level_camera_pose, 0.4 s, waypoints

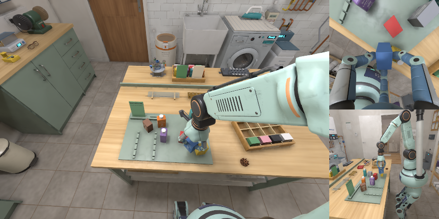R 122 534 241, 0 100 1, 99 0 12, 39, tips 0 -27 146, 24 14 146, -24 13 146. Base. Camera 683, 0 78 62, 100 0 0
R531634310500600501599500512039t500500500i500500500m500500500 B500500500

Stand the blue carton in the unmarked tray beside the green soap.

R542620314500600500597500525024t500507498i491495497m509495497
